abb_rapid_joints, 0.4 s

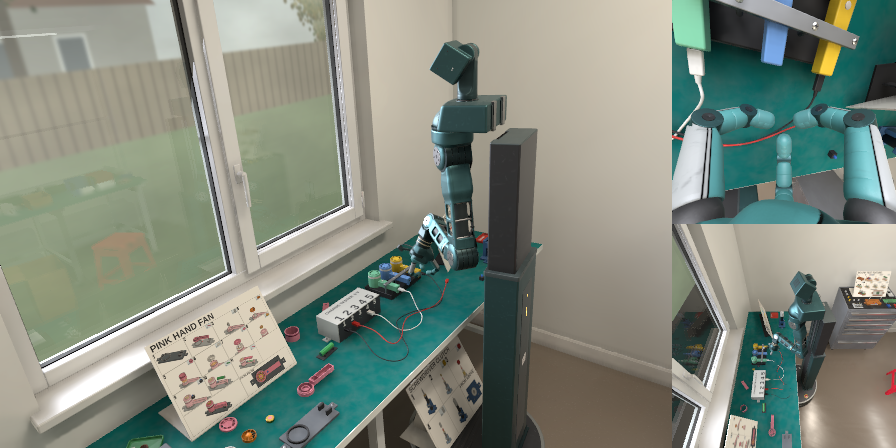R joints 46 -19 121 29 -99 71, 266 -145 851, 11 -31 -94, -45 -86 24, 24, tips 0 -21 137, 18 10 137, -17 10 137. Torso joints 764. Base. Camera -493 1473 1803, 55 -75 -37, -83 -55 -10
MoveAbsJ [45.9,-19.0,121.2,29.4,-98.7,70.5], vmax, fine, tool0;
g_MoveTo 24.1;
Set_thumb [0.0,-20.6,136.7];
Set_index [17.7,10.2,137.0];
Set_middle [-17.4,10.0,136.8];
Set_torso [763.9];
Set_base [0.0,0.0,0.0];

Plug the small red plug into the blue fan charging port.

MoveAbsJ [72.2,-17.1,113.2,32.3,-98.2,57.7], vmax, fine, tool0;
g_MoveTo 24.4;
Set_thumb [0.0,-19.9,136.4];
Set_index [18.0,9.9,137.0];
Set_middle [-17.4,10.2,136.7];
Set_base [-0.1,0.0,0.0];
